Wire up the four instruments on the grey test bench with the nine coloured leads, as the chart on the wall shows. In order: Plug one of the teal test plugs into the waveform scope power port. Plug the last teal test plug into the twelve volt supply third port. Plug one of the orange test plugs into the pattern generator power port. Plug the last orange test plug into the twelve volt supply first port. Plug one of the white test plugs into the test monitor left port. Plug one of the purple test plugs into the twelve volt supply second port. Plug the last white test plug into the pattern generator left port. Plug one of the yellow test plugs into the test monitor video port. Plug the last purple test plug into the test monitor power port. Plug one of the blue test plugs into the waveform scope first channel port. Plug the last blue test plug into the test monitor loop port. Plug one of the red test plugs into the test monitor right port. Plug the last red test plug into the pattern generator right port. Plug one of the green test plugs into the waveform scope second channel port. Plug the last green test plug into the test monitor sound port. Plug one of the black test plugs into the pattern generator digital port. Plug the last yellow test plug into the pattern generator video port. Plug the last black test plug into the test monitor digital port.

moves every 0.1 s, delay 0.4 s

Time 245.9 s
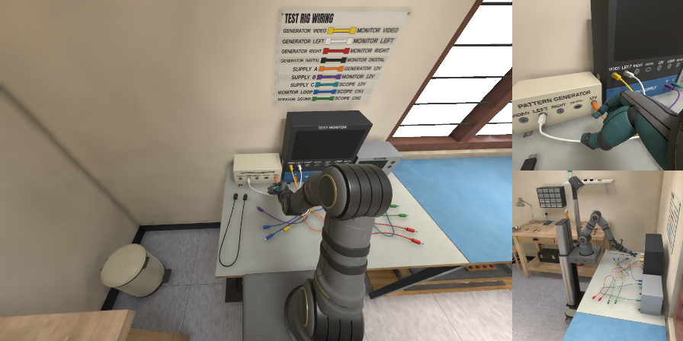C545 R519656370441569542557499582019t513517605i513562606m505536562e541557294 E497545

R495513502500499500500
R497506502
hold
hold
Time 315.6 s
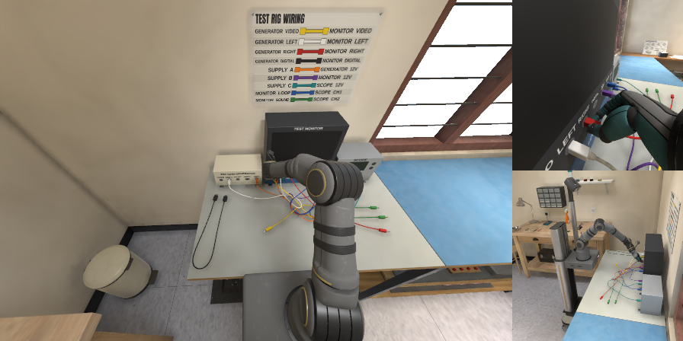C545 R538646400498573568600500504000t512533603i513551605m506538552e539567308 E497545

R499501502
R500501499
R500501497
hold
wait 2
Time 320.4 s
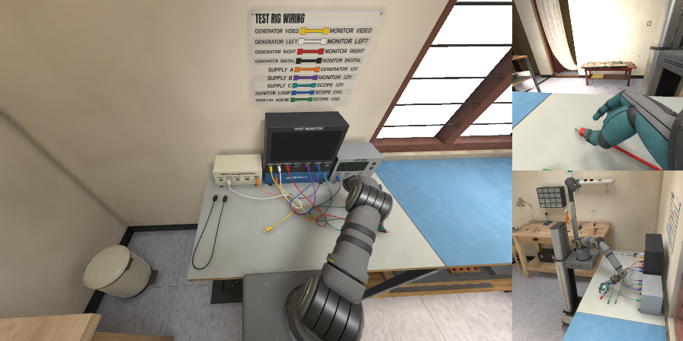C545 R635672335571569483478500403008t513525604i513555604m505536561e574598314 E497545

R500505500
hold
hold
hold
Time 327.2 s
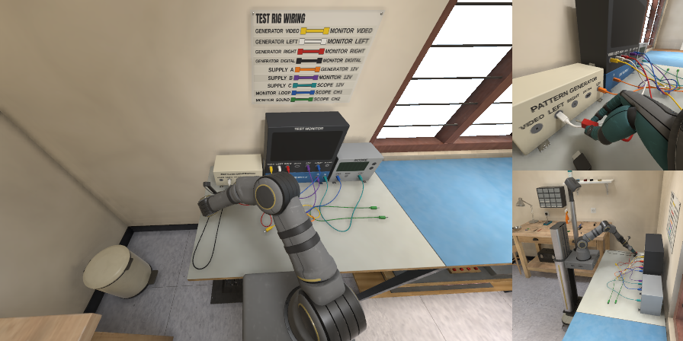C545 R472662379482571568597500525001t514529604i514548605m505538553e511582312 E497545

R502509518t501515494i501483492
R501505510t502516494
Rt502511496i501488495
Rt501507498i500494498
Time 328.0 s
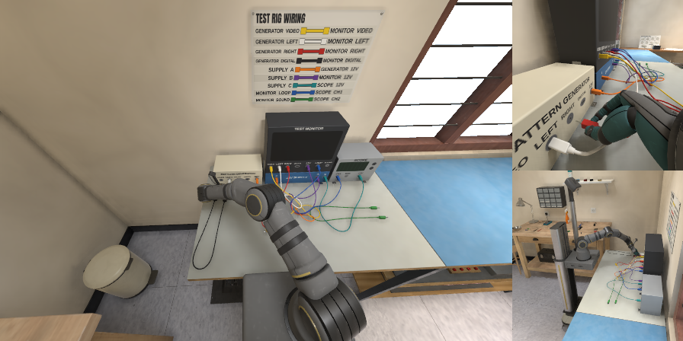C545 R476667389499571570600500501002t514529604i513548605m505538553e506596316 E497545

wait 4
R502500504499500500500
R502500507
R502500509
R501499508
R501499508
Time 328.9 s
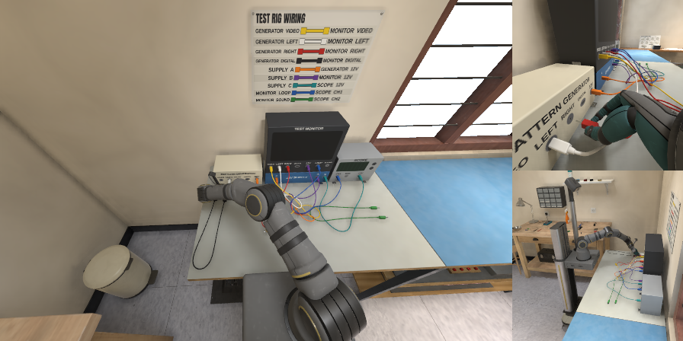C545 R476667390499571571600500501002t514528604i513549605m505538553e506596316 E497545

R500500508
R501500507
R501499504
Rt501509497i502491496
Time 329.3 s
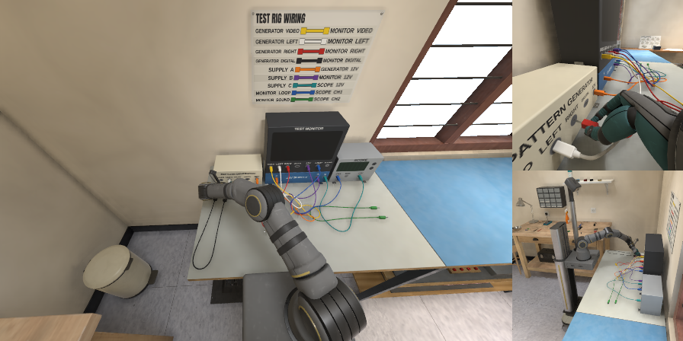C545 R477667392499571570600500501002t514528604i513549605m505538553e506598316 E497545

Rt501511497i502489496
Rt502513496i502487495
Rt503518493i503482492
R500500502t504528486i506472484m500500501
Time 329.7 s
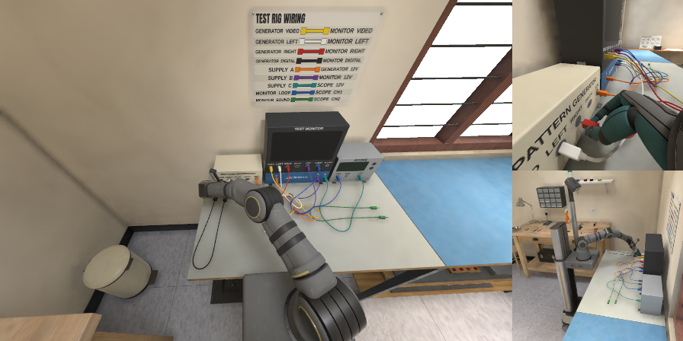C545 R476667394499572570600500501002t513529604i513549605m505538553e505599317 E497545

R499500502t506534480i508467478
R499500504i507466478
R500500505m500500499
R500500506
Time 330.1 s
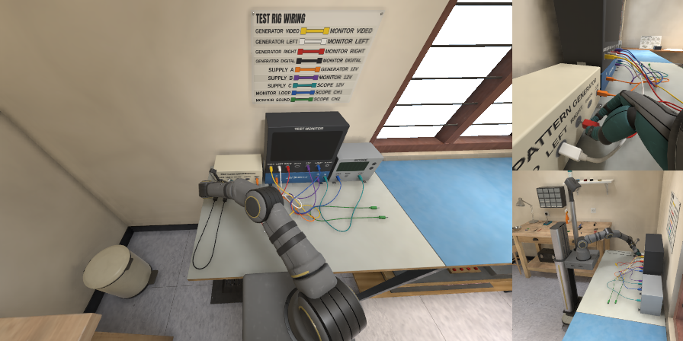C545 R476667394499571570600500501001t513530604i514548605m505538553e505599317 E497545

R500501506i508466477
R500500506
R500500506
R500500507
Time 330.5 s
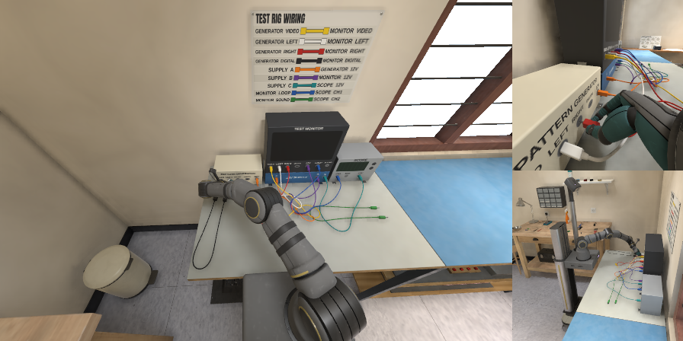C545 R476667395499571570600500501000t514531603i513549605m505538553e505600317 E497545

R500501508
hold
hold
hold
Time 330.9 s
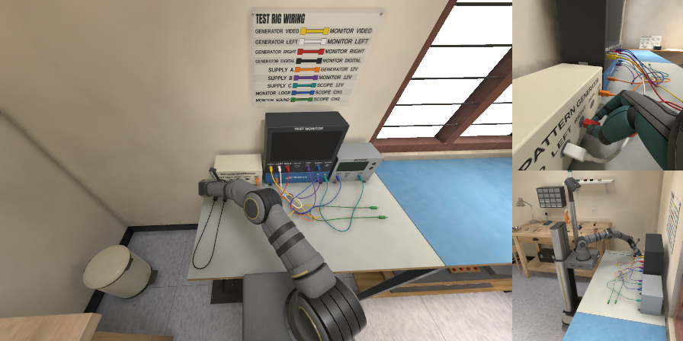C545 R476667396500572570600500501000t513531603i513549605m505538552e504601317 E497545

R500500507
R500500508
R500500508
hold
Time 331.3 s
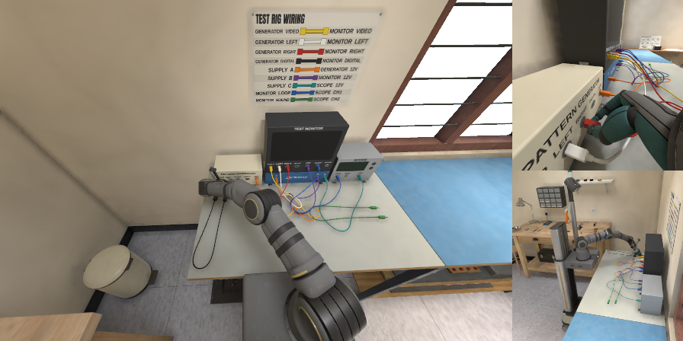C545 R476667397500572570600500501000t512532603i513549605m505538552e504602317 E497545

hold
R500500503
R501500501
R502500498
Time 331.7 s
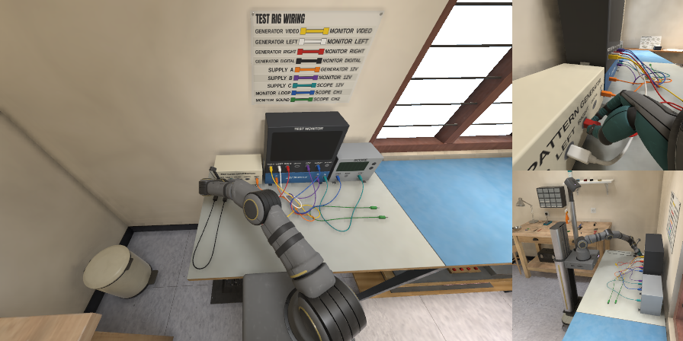C545 R476667397500572570600500501000t512532603i513549605m505538552e504603317 E497545

R502500497
R502500497
Rt505526487i507470483
Rt504520491i505476488m500500499
Rt503523490i505474486
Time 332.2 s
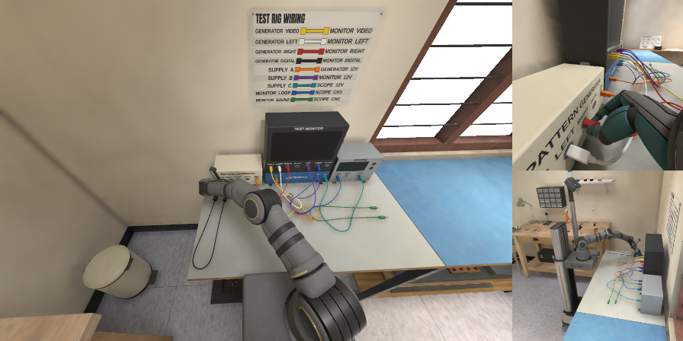C545 R476667396499571570600500501000t513531603i513549605m505538552e505601317 E497545

Rt503527486i506471483
Rt503522490i505476488m500500501
R501499500t501508497i501492497
Rt500499500i500501500m500500501
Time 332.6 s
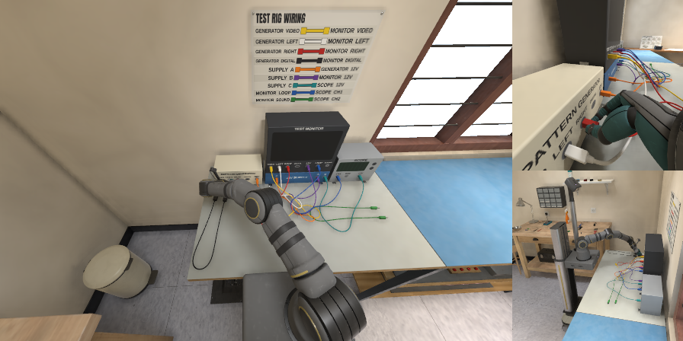C545 R476667396499571570600500502000t514530604i514548605m505538552e505601317 E497545

R500500501t500499500i500501500m500500499
Rt500499500i499502500m500500499
R501500500t500498500i499502500
R501497498t500494500i500505500m500500502
R502487489t499489500i500511499m500500504
R505475480i500509500m500499507
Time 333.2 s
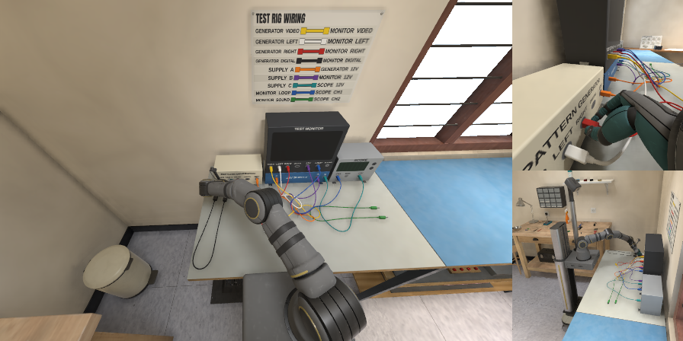C545 R476667396499571570600500501004t514528604i513551605m505538552e505601317 E497545

R519467474500505500500m500500505
R535466472500510500500m500500505
R549469474500514500500t500499501m500499504
R557473477500516500500
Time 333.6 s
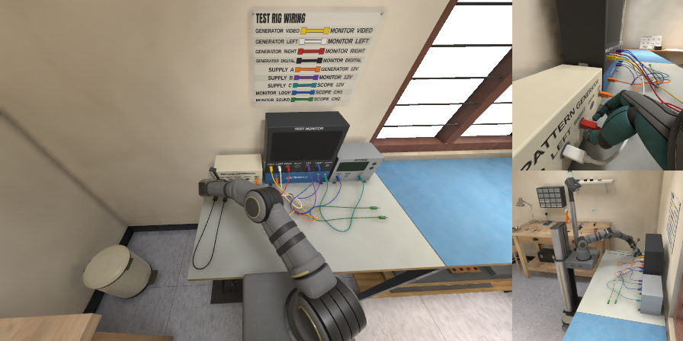C545 R477664393499571570600500502017t513519604i513560605m505537556e506596316 E497545

R561477479500518500500e531469493
R562479481500518500500m500500501e531473492
R563482482500518499500
R565485483500519499500
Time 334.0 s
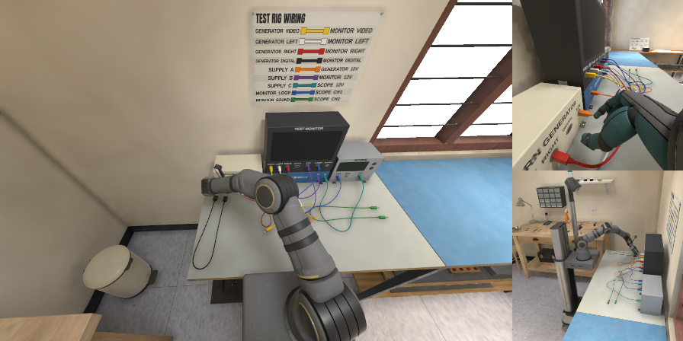C545 R491653384508571570599500488020t513517605i513562605m505536561e515581314 E497545

R565488484500519499500
R566491485500519500500
R567494487500519500500
R567496488500519500500
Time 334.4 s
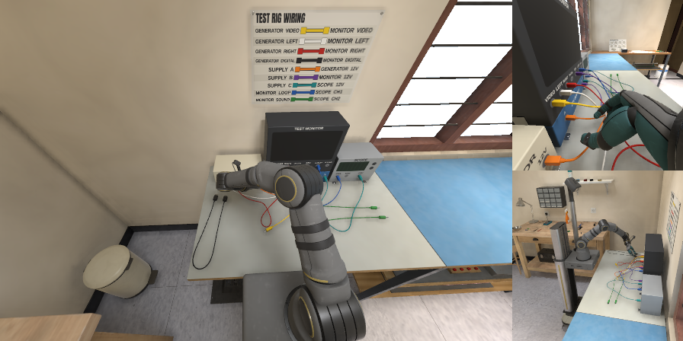C545 R513646378523570567595500468020t513517605i513562605m505536562e525572310 E497545

R567498489500518500500
R567500489500518499500
R567502490500518499500
R567504491500518499500
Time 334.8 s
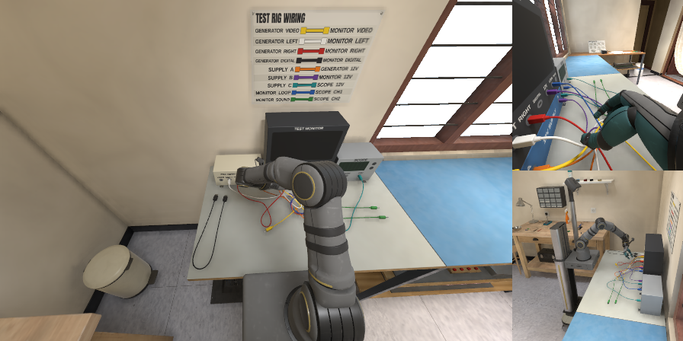C545 R536644372537570561585500448020t513517605i513562605m505536562e533566307 E497545

R567506493501518500500
R567508493501518500500
R567509494500517499500
R566511494500517499500
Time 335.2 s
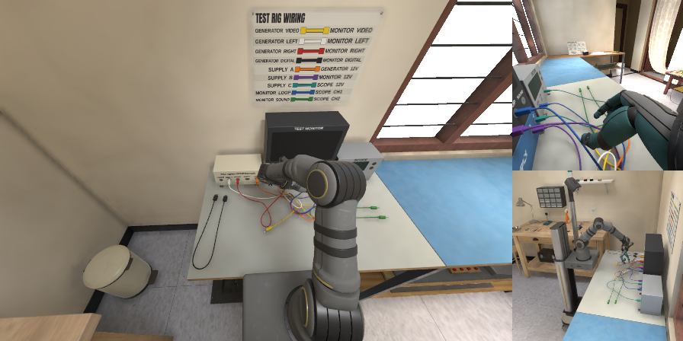C545 R559644369550570552572500431020t513517605i513562605m505536562e540565305 E497545

R566513495500517499500
R566514495501517500500e527520511
R566515495501516500500e529524512
R565516495501516499500
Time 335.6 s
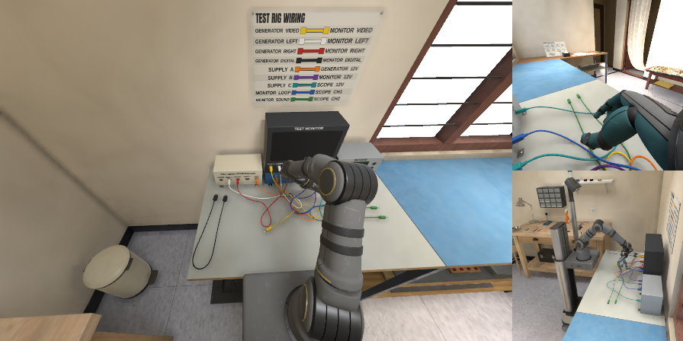C545 R583648366560569540556500417020t513517605i513562605m505536562e547568308 E497545

R562517496500515499500
R557518497500514499500
R548518498500511499500
R538518499500508500500
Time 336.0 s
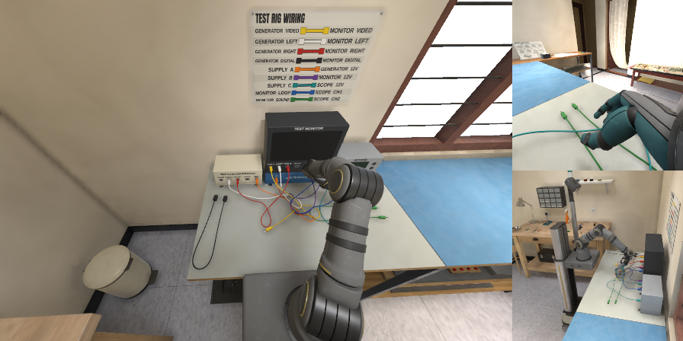C545 R606653364567569528538500407020t513517605i513562605m505536562e557577312 E497545

R526519500
R517518501
R509513502501500499500
hold
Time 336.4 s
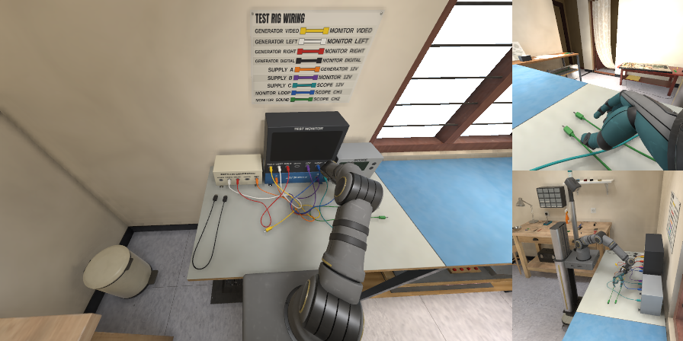C545 R624660362571568517524499403020t513517605i513562605m505536562e564589316 E497545

hold
hold
hold
hold
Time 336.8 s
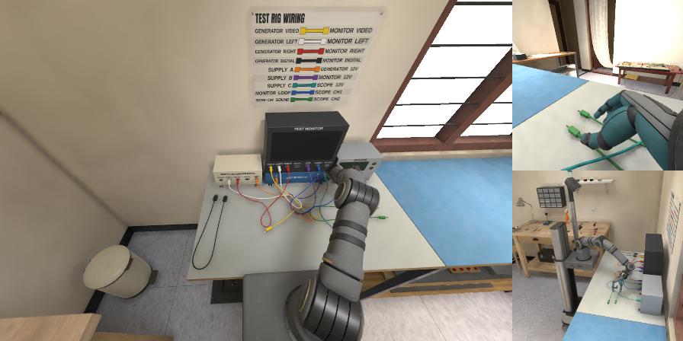C545 R628665363571568516522500402020t513517605i513562605m505536562e566594317 E497545

hold
R499500500
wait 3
R511505500500499500500t500502500
R522510500500498500500t500506499i500495499m500500499
R530515500500497500500t500501500i500498500m500501500
R530517500
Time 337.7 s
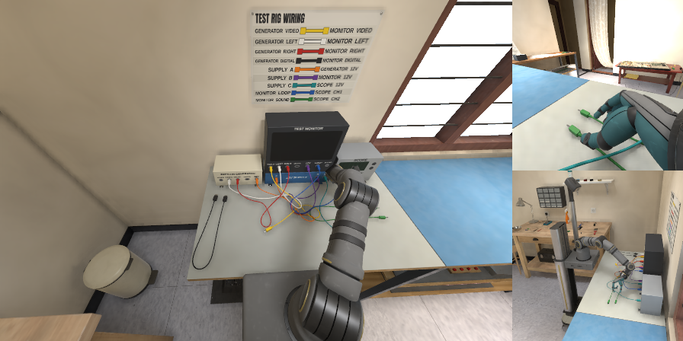C545 R628665363571568516522500403020t513517605i513562605m505536562e566594317 E497545

R523517501500498500500m500500501
R515516500
R508515500500499500500
R503515500
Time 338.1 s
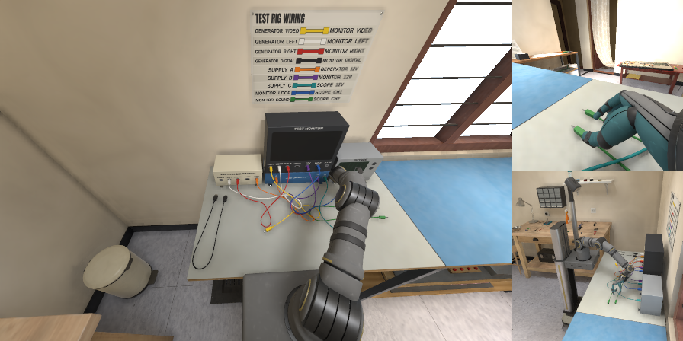C545 R635668363571568518524500403016t513520605i513559605m506537562e569600317 E497545

R501512500
R500508500
R500504500
hold
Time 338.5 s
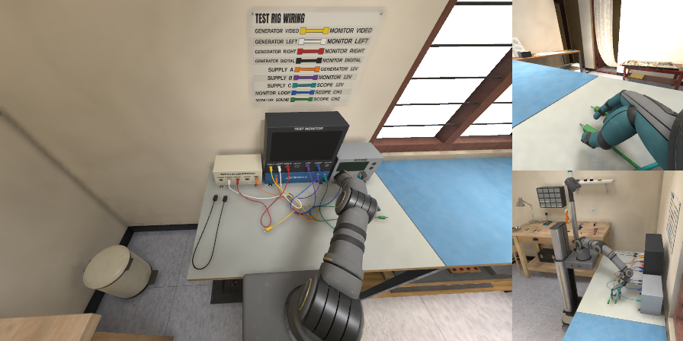C545 R640674363571568519526500403017t513518605i513560605m506537563e570606318 E497545

hold
hold
Rt500506500i500495500
hold
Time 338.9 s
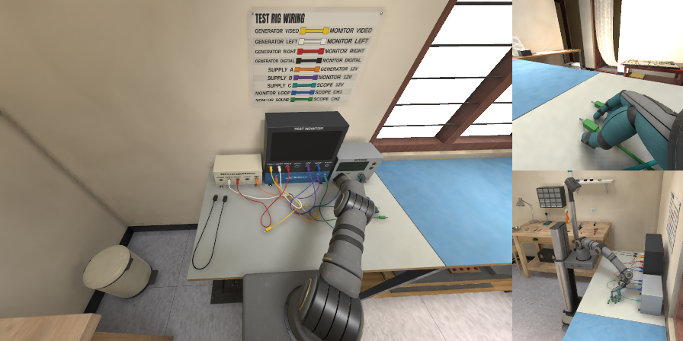C545 R641677363571568519526500403017t513518605i513560605m506536563e570608318 E497545

Rt500506500i500495500
Rt499505500i500495500
Rt499505500i500495500
Rt499506500i500495500
Rt500506500i501494500
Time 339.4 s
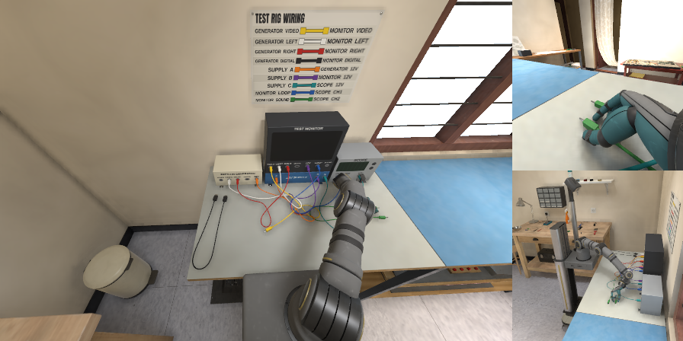C545 R640677363571568519526500403010t513523605i513555605m506536563e570608318 E497545

Rt499502499i500498499
Rt500508497i501492497m500500499
Rt501515494i502486494m500500497
Rt501511496i502490496
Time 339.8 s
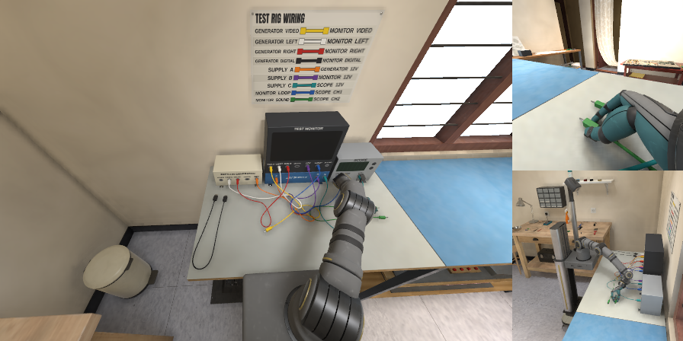C545 R640677363571568519526500403003t513528605i513551606m506536563e570608318 E497545

Rt500508497i501492497m500500497
Rm500500497
hold
R500491501t501508498i501492498m500500497
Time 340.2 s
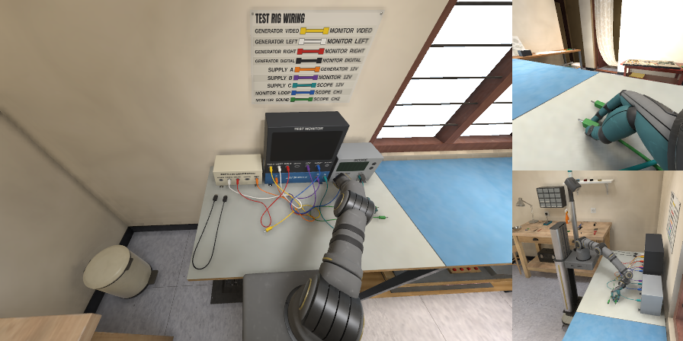C545 R640677363571568519526500403001t513530604i513549605m506537560e570608318 E497545

R499475501500499500500
R497458504500493500500
R492447509500483501500m500500498
R488446514500474501500t502509497i502491497m500500498
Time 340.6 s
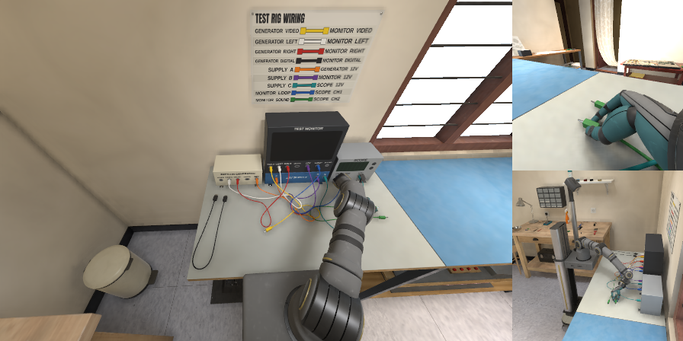C545 R640677363571568519526500403001t513529604i513550605m506537557e570608318 E497545

R485452517499468501500t502511496i502489496m500500498
R484463518499465501500t502513496i502487495m500501498
R484476519499464501500t502514495i502486494
R485487519499464501500t502516494i503484493
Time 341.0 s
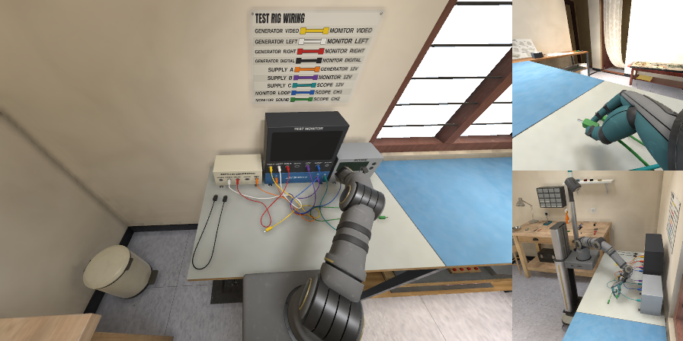C545 R638661366566568530541500409001t513529604i513550605m506537555e569590314 E497545

R485496520499464501500t502518493i503483492
R485504521499464501500
R485512521499464501500i503483493
R486520521499464501500
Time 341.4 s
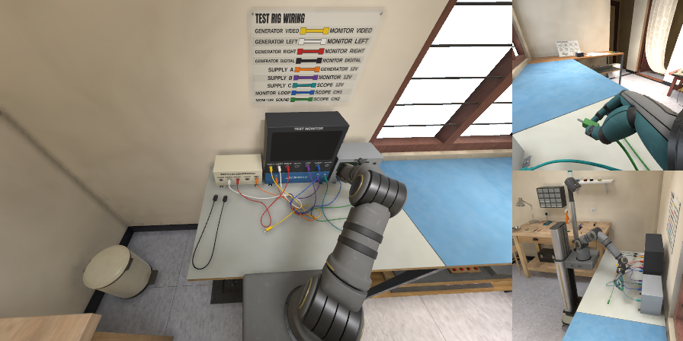C545 R632651374548569554575500434001t513530604i514549605m506538553e565574306 E497545

R486529523499464501500
R487533524499470501500
R491530527500480501500t505517493i499483492
R495524528501489500500
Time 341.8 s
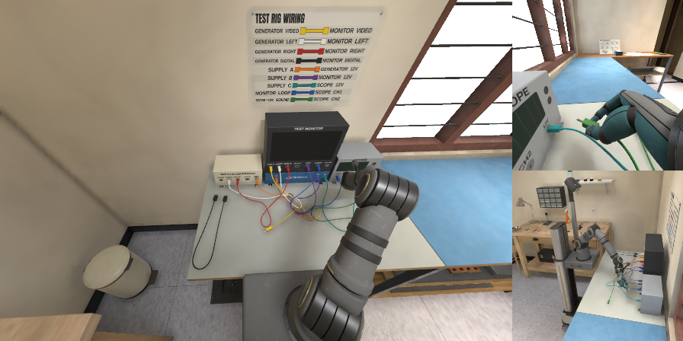C545 R627654382520570568596499472000t512530604i517549605m506538553e566571303 E497545

R498518526501495500500t508517494
R499512519
R500506511
Rt507512496i498487495
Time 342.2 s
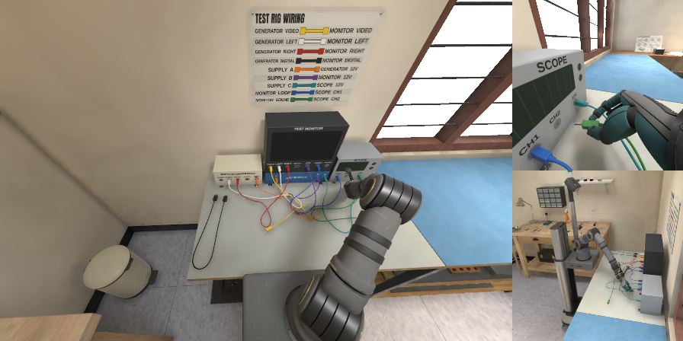C545 R622664391500571570600500500000t511531604i518548605m506538553e571578305 E497545

Rt505507498i497493497
hold
Rt502508497i499492497
Ri500492497
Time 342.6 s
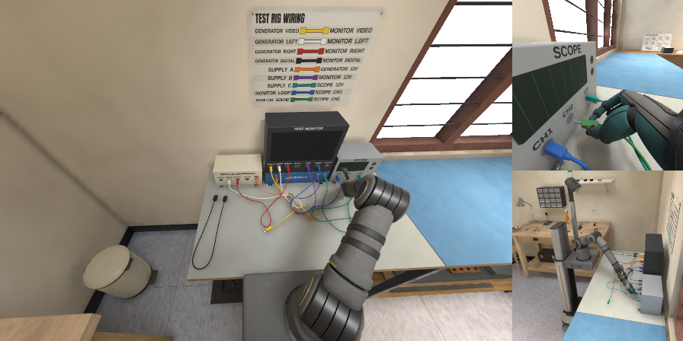C545 R622667395499571570600500502001t513530604i517549605m506538553e572583308 E497545

hold
hold
R500500500499498500500t500508498
R500500500498493500500
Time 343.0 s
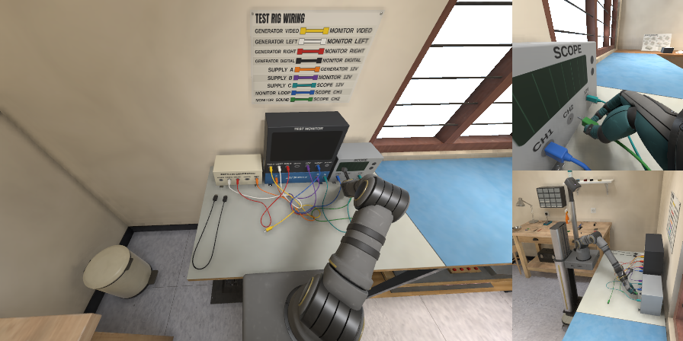C545 R622667396499571570600500502002t516529604i513549605m506538553e572583308 E497545

R500500500498490500500
R501500501497488500500
R501500502498490500500
hold
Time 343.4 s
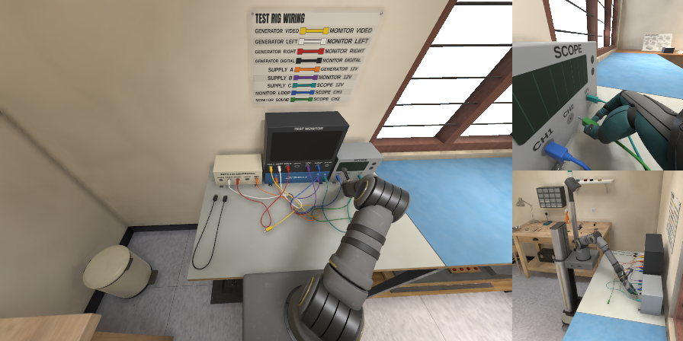C545 R622667396497572570600500505002t516529604i513549605m506538553e572583308 E497545

Rt499508498
R499499500500499500500
hold
hold
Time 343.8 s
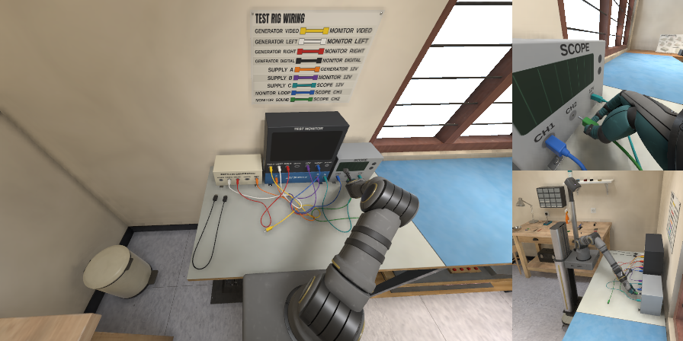C545 R622668396489573567599500516002t516529605i513549605m506538553e576583305 E497545

hold
R501500501
R501500503498500500500
R501499507496500500500
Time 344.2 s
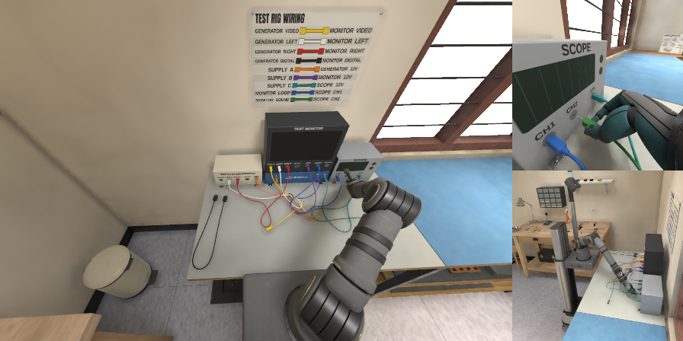C545 R622667396488573567599500517002t514529605i513549605m506538553e576583305 E497545

R500498508
R499498508
R499499508
R499500509
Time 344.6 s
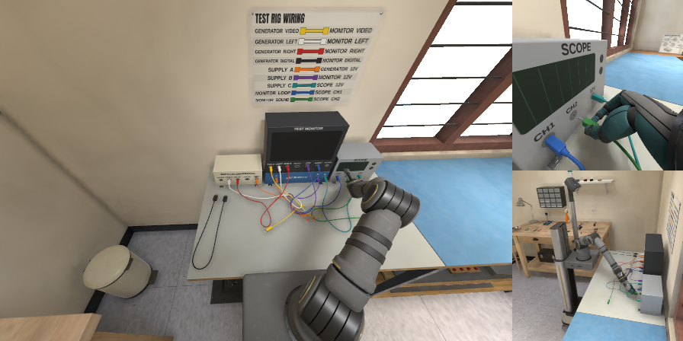C545 R622668397488575566599501517002t514529605i513549605m506538553e574584307 E497545

hold
hold
Rt501510496i502491497
Rt501512495i502489496
